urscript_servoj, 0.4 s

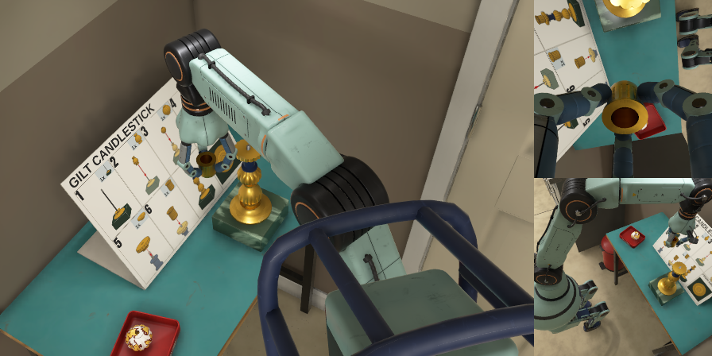R joints 25 14 67 5 89 -159, 462 -198 285, 0 0 -100, -70 72 0, 29, tips 0 -21 146, 20 12 146, -20 12 147. Torso joints 139. Base. Camera 1 430 1144, 30 -57 -76, -89 -47 0
servoj([0.4434, 0.2428, 1.1727, 0.0863, 1.5453, -2.7783])
rq_move(203)
set_thumb([0.000, -0.021, 0.146])
set_index([0.020, 0.012, 0.146])
set_middle([-0.020, 0.012, 0.147])
set_torso([0.139])
set_base([0.000, 0.000, 0.0000])

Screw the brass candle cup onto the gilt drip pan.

servoj([0.6250, 0.3002, 1.0523, 0.1216, 1.6240, -2.8751])
rq_move(229)
set_thumb([0.000, -0.009, 0.142])
set_index([0.005, 0.004, 0.139])
set_middle([-0.004, 0.002, 0.139])
set_base([0.000, 0.000, 0.0001])
